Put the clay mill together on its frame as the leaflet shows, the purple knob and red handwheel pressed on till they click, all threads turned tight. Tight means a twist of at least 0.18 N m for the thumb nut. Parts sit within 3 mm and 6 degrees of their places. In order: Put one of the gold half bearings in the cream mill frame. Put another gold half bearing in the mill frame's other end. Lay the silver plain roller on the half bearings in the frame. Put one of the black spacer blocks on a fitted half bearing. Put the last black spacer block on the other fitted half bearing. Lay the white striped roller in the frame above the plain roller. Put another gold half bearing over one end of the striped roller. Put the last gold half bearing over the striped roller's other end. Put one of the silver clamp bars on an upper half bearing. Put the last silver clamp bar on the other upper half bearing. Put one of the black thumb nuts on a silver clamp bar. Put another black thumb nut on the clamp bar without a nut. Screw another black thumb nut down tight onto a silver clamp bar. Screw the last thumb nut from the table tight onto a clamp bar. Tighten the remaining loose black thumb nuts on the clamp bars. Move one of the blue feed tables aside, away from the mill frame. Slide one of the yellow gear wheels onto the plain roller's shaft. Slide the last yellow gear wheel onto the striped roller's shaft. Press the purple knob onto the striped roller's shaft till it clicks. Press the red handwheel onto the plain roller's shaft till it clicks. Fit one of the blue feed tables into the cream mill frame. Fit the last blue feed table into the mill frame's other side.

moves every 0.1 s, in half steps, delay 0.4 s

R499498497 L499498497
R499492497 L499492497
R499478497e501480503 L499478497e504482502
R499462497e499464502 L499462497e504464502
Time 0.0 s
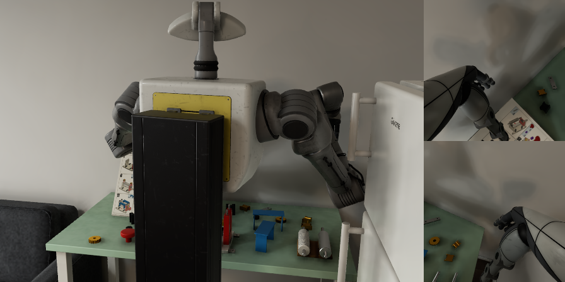C512 R609585642500600500539500592104t509490633i525612635m507613635r489613631e605603566 L495586691500600500461500408104t509510633i525388635m507387635r489387631e414584644

R499452497e501454503 L500450496e504454502
R500452496e501454503 L500450496e505456503
R499456497e500456500 L501456498e504458502
R499470497e498466495 L501470498e499466497
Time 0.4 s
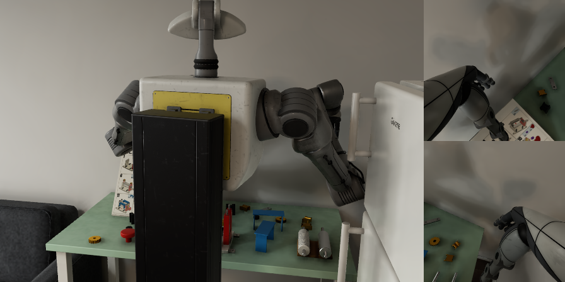C512 R609580642500600500539500592104t509490633i525612635m507613635r489613631e605599566 L495582692500600500461500408104t509510633i525388635m507387635r489387631e414580645

hold
hold
hold
hold
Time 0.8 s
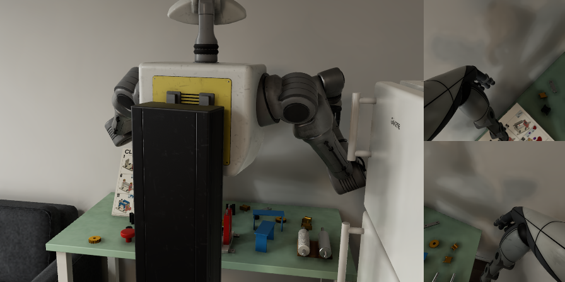C512 R608572642500600500539500592104t509490633i525612635m507613635r489613631e605591566 L495574691500600500461500408104t509510633i525388635m507387635r489387631e415572645

hold
B500501502
B500505511
B501512526
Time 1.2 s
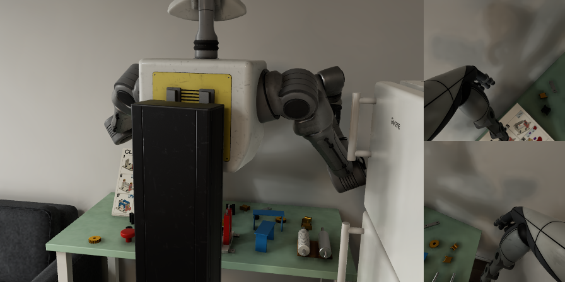C512 R608572642500600500539500592104t509490633i525612635m507613635r489613631e605590565 L495573691500600500461500408104t509510633i525388635m507387635r489387631e414570644

B501519541
B501524554
B501528563
B501531569
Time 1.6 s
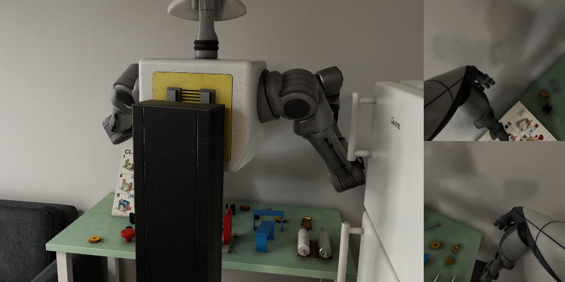C512 R603572647499600500536500593104t509490633i525612635m507613635r489613631e601590571 L488573692499600500464500407104t509510633i525388635m507387635r489387631e408570643

B500531569
B500529565
B500525556
R506498497 B501520544
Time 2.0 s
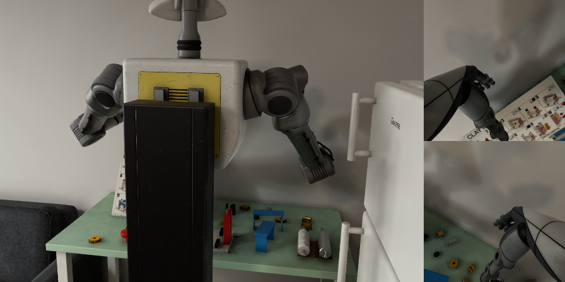C512 R567572671500600500518500598104t509490633i525612635m507613635r489613631e580590595 L446573694500600500482500402104t509510633i525388635m507387635r489387631e377570631

B501513528
B500505513
hold
hold
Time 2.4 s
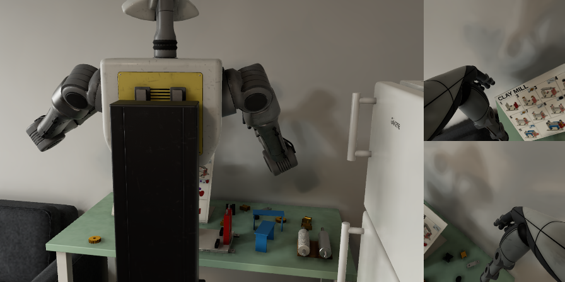C512 R533571684501600500503500600104t509490633i525612635m507613635r489613631e561590610 L410573689501600500497500400104t509510633i525388635m507387635r489387631e354570617

hold
hold
hold
hold
